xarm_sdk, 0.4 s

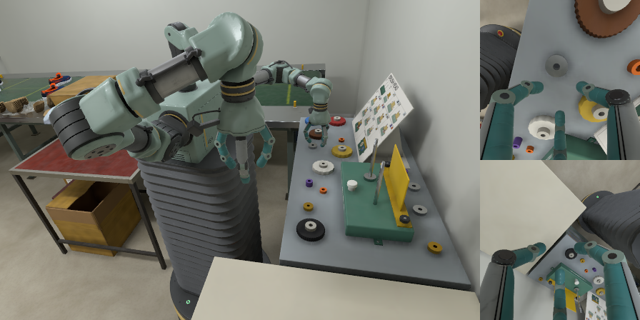R 380 -357 404, 0 0 -100, -34 94 0, 52, tips 0 -34 146, 30 17 146, -29 17 146. L 406 389 55, 1 -6 -100, 40 91 -5, 59, tips 0 38 147, 32 -19 146, -33 -19 146. Base. Camera 590 -799 736, -38 75 -54, 92 39 -10
right.set_servo_cartesian([379.7, -356.5, 404.0, -180.0, -0.1, -159.9])
right.set_gripper_position(308)
right.move_thumb(0.0, -33.8, 146.4)
right.move_index(29.6, 16.8, 146.3)
right.move_middle(-29.0, 16.6, 146.3)
left.set_servo_cartesian([405.6, 389.1, 55.3, -177.0, 1.8, 156.2])
left.set_gripper_position(355)
left.move_thumb(0.0, 37.6, 146.9)
left.move_index(32.5, -19.2, 146.1)
left.move_middle(-32.6, -18.9, 146.5)
base.move(0.0, 0.0, 0.0)

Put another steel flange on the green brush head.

right.set_servo_cartesian([379.9, -356.6, 403.8, -180.0, -0.1, -159.9])
right.move_thumb(0.0, -33.2, 146.7)
right.move_index(29.3, 16.4, 146.3)
right.move_middle(-29.3, 16.6, 146.3)
left.set_servo_cartesian([376.4, 415.6, 45.4, -179.7, 0.1, 152.9])
left.set_gripper_position(356)
left.move_thumb(0.0, 37.6, 147.0)
left.move_index(32.6, -19.2, 146.0)
left.move_middle(-32.2, -18.2, 146.2)
base.move(-0.1, 0.0, 0.0)
